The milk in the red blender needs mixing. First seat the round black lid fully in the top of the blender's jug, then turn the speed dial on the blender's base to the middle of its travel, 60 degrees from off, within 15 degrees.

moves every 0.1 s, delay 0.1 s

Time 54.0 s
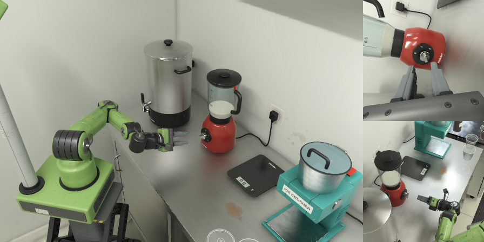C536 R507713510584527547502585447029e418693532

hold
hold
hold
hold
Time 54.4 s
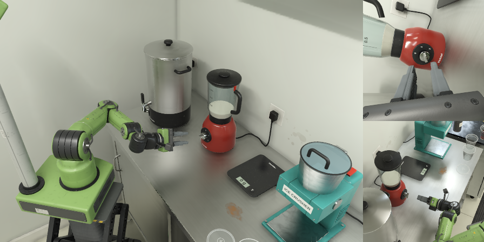C536 R507713510584527547502585447029e418693532

hold
hold
hold
hold
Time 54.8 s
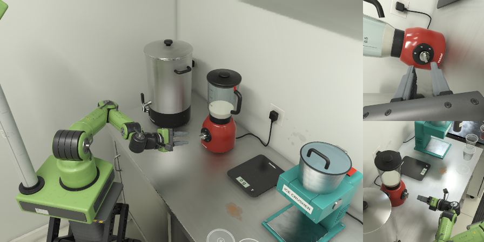C536 R507713510584527547502585447029e418693532

hold
hold
hold
hold
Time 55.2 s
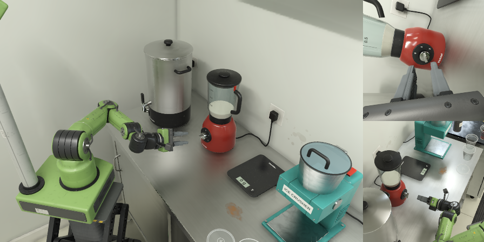C536 R507713510584527547502585447029e418693532

hold
hold
hold
hold
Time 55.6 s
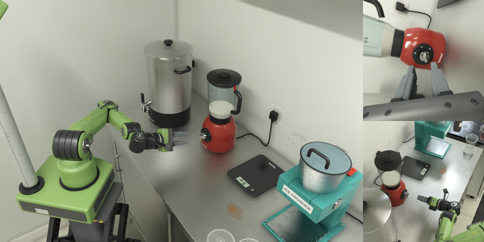C536 R507713510584527547502585447029e418693532

done
